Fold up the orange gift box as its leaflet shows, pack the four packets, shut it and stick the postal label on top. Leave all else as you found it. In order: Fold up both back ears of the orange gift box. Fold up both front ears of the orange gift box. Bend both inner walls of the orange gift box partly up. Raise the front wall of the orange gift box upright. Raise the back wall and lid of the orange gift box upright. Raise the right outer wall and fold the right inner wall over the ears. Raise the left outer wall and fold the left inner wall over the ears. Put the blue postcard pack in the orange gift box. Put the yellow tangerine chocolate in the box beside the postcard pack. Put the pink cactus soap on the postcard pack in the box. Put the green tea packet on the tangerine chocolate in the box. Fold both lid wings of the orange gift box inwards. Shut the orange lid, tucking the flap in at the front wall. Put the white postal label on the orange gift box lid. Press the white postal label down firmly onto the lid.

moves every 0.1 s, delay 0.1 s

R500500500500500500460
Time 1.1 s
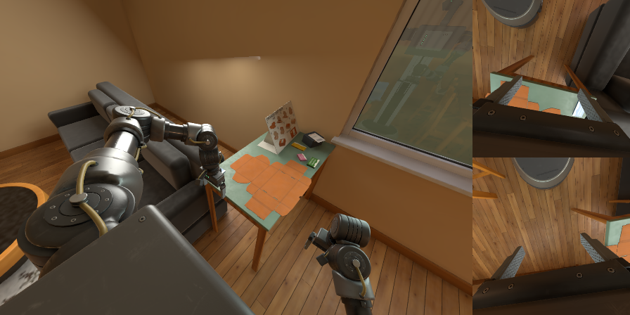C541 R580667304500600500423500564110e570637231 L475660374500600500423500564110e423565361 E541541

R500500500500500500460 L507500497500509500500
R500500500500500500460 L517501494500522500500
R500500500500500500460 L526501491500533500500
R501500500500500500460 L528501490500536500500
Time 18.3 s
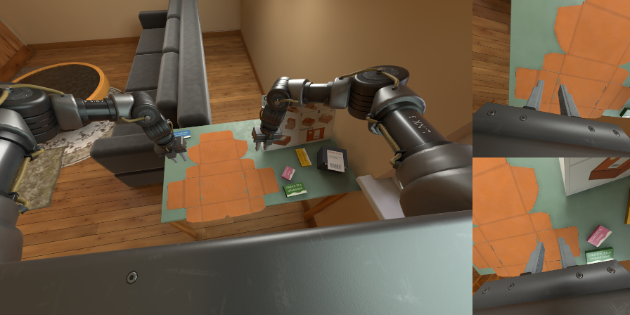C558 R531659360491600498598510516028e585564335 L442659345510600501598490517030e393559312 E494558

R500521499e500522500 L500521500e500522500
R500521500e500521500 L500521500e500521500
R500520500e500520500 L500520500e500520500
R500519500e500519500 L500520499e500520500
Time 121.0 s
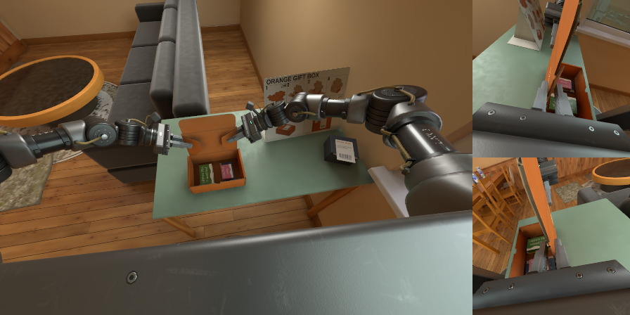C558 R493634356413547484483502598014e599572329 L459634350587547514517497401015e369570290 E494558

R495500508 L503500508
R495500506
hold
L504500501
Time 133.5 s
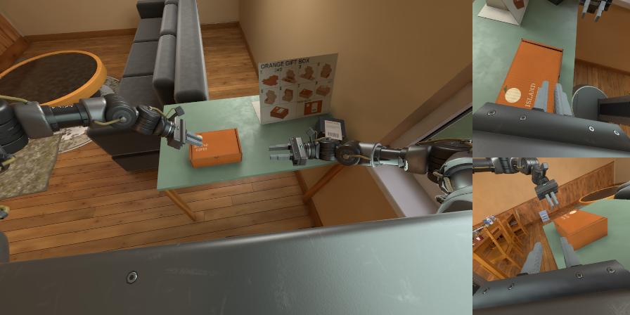C558 R537639343401511506508518598036e635584298 L467638356569571511517499401013e380559304 E494558

R530491511482528516500 L503503547
R531492511482528516500 L501502534
R532494512482527516500 L501502518
R534495511481527517500
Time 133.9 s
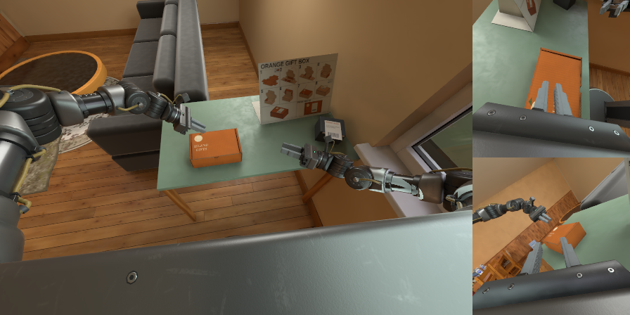C558 R550636348409496542535546581036e641592282 L469639373570571512517500401013e393560312 E494558

R534496510482527516500
R535497510482528516500
R537499511482528516500e504504482
R539501511481528517500
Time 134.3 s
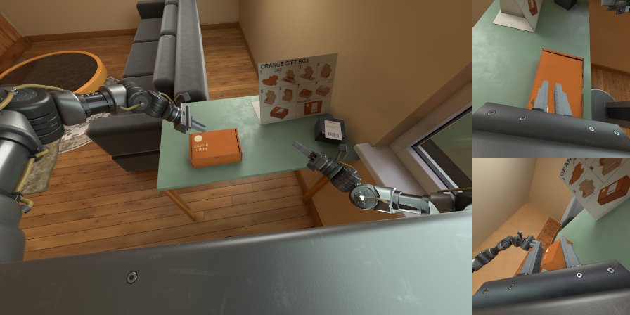C558 R564634352432494573547573550036e644595271 L469639374569571512517500401013e394561313 E494558

R540503510482528516500
R542505509482528516500
R543506508482527516500
R545508508481527516500
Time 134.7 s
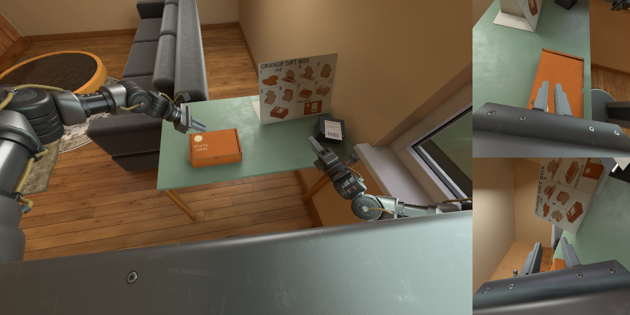C558 R580636356465504594540591512036e645596265 L469639374569571512517500401013e394561313 E494558

R546510508481527516500
R547512507481528515500
R547513507482528515500
R547514506482527515500
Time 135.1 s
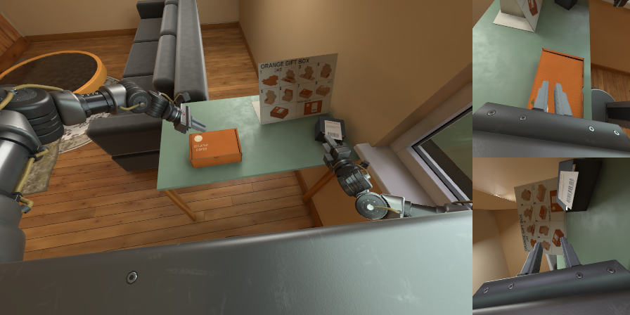C558 R599640359498525597517595475036e647594263 L469639374569571512517500401013e394561313 E494558

R545513505483525515500e509478510
R533509503487518510500
R518504501493511505500
R505502499497504502500
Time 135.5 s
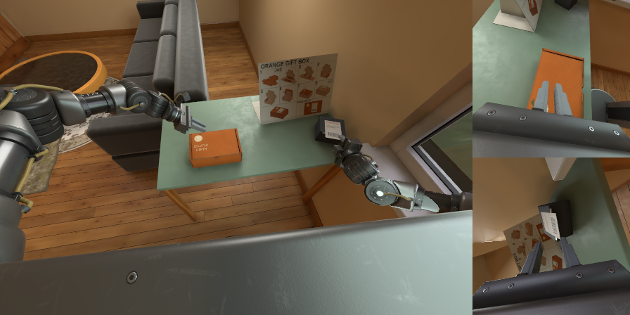C558 R614644361520545587491589456036e650587266 L469639374569571512517500401013e394561313 E494558

hold
hold
hold
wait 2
R502509508502499500500
